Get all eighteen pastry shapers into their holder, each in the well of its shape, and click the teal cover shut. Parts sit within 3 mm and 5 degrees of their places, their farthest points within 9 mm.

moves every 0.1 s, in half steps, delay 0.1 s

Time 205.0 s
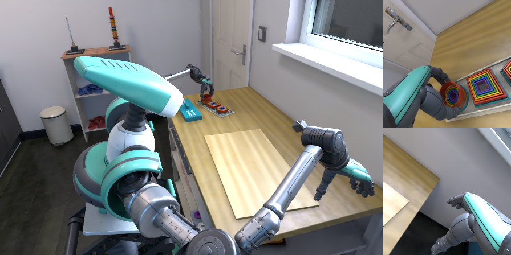C529 R590624378500600500597500525096t515488623i521606624m504606625r487607622l472604602e506607320 L513658631496600504430500429059t515493625i523419626m506419626r490459564l478460558e435614557

L498516500
L498516500
L500514500
L500512500
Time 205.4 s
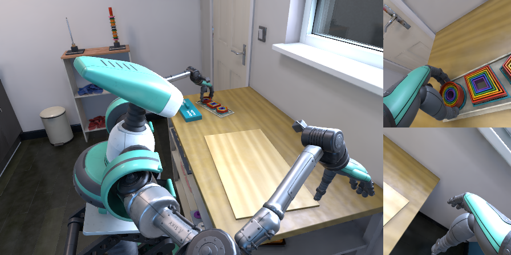C529 R590624378500600500597500525096t515488623i521606624m504606625r487607622l472604602e506607320 L513662632496600504430500429059t515493625i523419626m506419626r490459564l478460558e435615557

L500510500
L500508500
L500504500
hold
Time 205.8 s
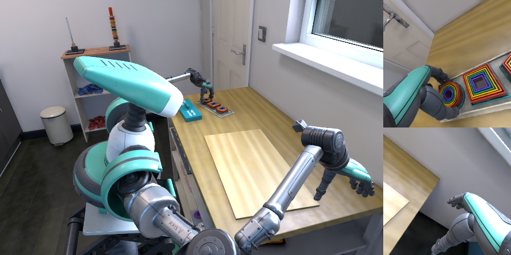C529 R590624378500600500597500525096t515488623i521606624m504606625r487607622l472604602e506607320 L513664632496600504430500429059t515493625i523419626m506419626r490459564l478460558e435615557

hold
Lt500499500m500501500
Lt501500500m500501500
L500498500t500501500i500499500m500499500
Lt500502500i500498500m500498500
Lt500503500i500497500m500497500
L500498500t500503500i500496500m500496500
